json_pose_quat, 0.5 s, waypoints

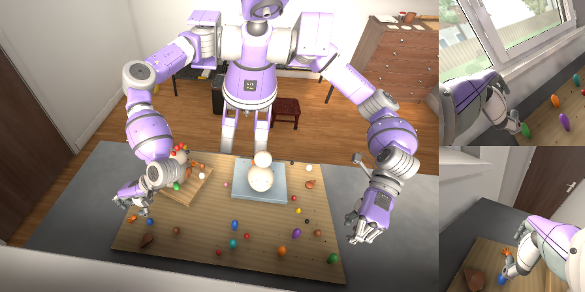R 610 -329 72, 23 -9 -97, -17 -98 5, 25, tips 16 19 106, 16 75 108, 7 44 74, -10 40 66. L 628 279 158, 31 -32 -90, -87 29 -40, 26, tips 17 -18 106, 16 -75 108, 6 -43 74, -10 -40 66. Base. Camera 911 -11 728, -69 -10 -72, -14 99 0
{"right": {"position": [0.610, -0.329, 0.072], "rotation": [0.033, 0.989, -0.084, 0.119], "gripper": 0.025, "thumb": [0.016, 0.019, 0.106], "index": [0.016, 0.075, 0.108], "middle": [0.007, 0.044, 0.074], "ring": [-0.010, 0.040, 0.066]}, "left": {"position": [0.628, 0.279, 0.158], "rotation": [0.038, -0.551, 0.803, -0.222], "gripper": 0.026, "thumb": [0.017, -0.018, 0.106], "index": [0.016, -0.075, 0.108], "middle": [0.006, -0.043, 0.074], "ring": [-0.010, -0.040, 0.066]}, "base": [0.000, 0.000, 0.000]}

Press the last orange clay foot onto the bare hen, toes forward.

{"right": {"position": [0.601, -0.344, 0.036], "rotation": [0.027, 0.965, -0.226, 0.127], "gripper": 0.026, "thumb": [0.017, 0.018, 0.107], "index": [0.017, 0.075, 0.107]}, "left": {"thumb": [0.016, -0.018, 0.107], "index": [0.016, -0.076, 0.108], "ring": [-0.010, -0.040, 0.065]}}
